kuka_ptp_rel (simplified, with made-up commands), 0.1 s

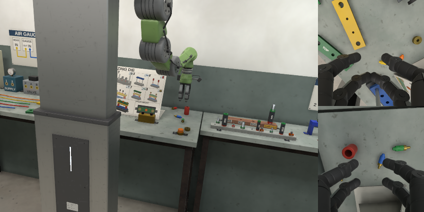R joints 12 14 37 51 134 129 -56, 566 -298 117, -2 1 -100, -100 3 2, 39, tips 18 -28 147, 18 27 147, -18 27 146, -18 -27 146. L joints 31 -16 75 51 124 142 -121, 441 408 187, 0 0 -100, 82 -57 0, 32, tips 18 24 146, 18 -24 146, -18 -6 146, -18 6 146. Torso joints 799. Base. Camera -866 -436 499, 94 19 -30, 22 -97 7

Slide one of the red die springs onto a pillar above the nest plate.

R: PTP_REL {A1 -0.20, A2 4.00, A3 -2.16, A4 -5.26, A5 2.72, A6 -4.96, A7 3.06}
R: GRIP(40.1)
L: PTP_REL {A1 0.01, A2 0.09, A3 -0.34, A4 0.42, A5 -0.25, A6 0.34, A7 -0.27}
L: GRIP(32.0)
